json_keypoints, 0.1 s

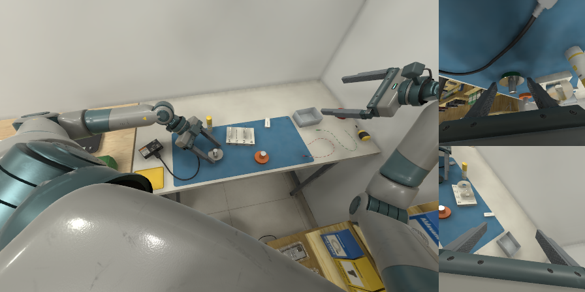R 704 -125 245, 41 67 -62, 90 -18 40, 128. L 420 210 27, 12 -70 -71, 98 17 0, 78. Camera 117 33 622, 48 25 -84, 45 -89 0
{"right": {"points": [655.2, -205.0, 319.3, 637.7, -111.2, 215.5, 770.8, -138.0, 274.4]}, "left": {"points": [405.4, 294.0, 112.1, 468.4, 218.9, 27.4, 371.8, 201.8, 27.5]}}

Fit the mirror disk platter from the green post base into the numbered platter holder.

{"right": {"points": [655.0, -205.2, 319.2, 637.6, -111.3, 215.5, 770.7, -138.1, 274.5]}, "left": {"points": [404.9, 294.0, 104.7, 468.3, 219.1, 20.0, 371.7, 201.9, 19.7]}}
